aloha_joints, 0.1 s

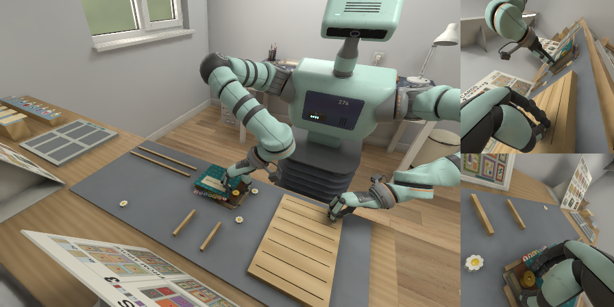R joints 117 49 -103 104 -136 118 -73, 534 -166 873, 0 1 -100, 34 -94 -1, 28, tips 12 19 104, 20 59 105, 5 59 105. L joints -65 143 60 121 140 14 -50, 480 97 858, 24 -34 -91, -51 76 -41, 0, tips 12 -38 99, 20 -40 103, 3 -35 103. Torso joints 151. Base. Camera 957 35 1345, -72 -38 -58, -48 88 2
[-1.142, 2.497, 1.049, 2.109, 2.441, 0.252, -0.876, 0.00, 0.012, -0.038, 0.099, 0.020, -0.040, 0.103, 0.003, -0.035, 0.103, 2.048, 0.851, -1.801, 1.807, -2.376, 2.060, -1.275, 0.35, 0.012, 0.019, 0.104, 0.020, 0.059, 0.105, 0.005, 0.059, 0.105, 0.151, 0.000, 0.000, 0.000]

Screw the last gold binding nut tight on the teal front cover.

[-1.162, 2.504, 1.061, 2.098, 2.431, 0.249, -0.871, 0.00, 0.008, -0.034, 0.100, 0.020, -0.038, 0.102, -0.001, -0.042, 0.108, 2.044, 0.848, -1.802, 1.803, -2.378, 2.055, -1.277, 0.35, 0.012, 0.019, 0.104, 0.020, 0.059, 0.105, 0.005, 0.059, 0.105, 0.150, 0.000, 0.000, 0.000]
